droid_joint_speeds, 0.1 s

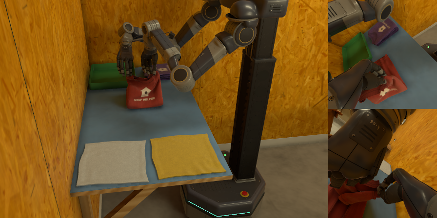R joints 16 48 -34 72 72 -86 -58, 538 -19 965, 3 25 -97, 9 96 25, 0, tips 16 40 123, 22 48 125, 7 48 126, -13 47 122, -27 49 109. L joints 7 57 -57 91 59 -102 -19, 415 -18 965, -4 34 -94, -8 94 34, 0, tips 15 -47 125, 24 -59 126, 4 -58 126, -13 -50 122, -28 -52 109. Torso joints 600. Base. Camera 563 1373 1564, -12 -86 -50, -99 14 -1

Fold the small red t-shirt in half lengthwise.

[0.23, -0.19, 0.09, -0.09, 0.13, -0.09, -0.49, 1.00, 0.000, 0.000, 0.000, 0.000, 0.000, 0.000, 0.000, 0.000, 0.000, 0.000, 0.000, 0.000, 0.000, 0.000, 0.000, -0.38, 0.05, -0.12, -0.29, -0.20, 0.12, 0.16, 1.00, 0.000, 0.000, 0.000, 0.000, 0.000, 0.000, 0.000, 0.000, 0.000, 0.000, 0.000, 0.000, 0.000, 0.000, 0.000, 0.000, 0.000, 0.000, 0.00]
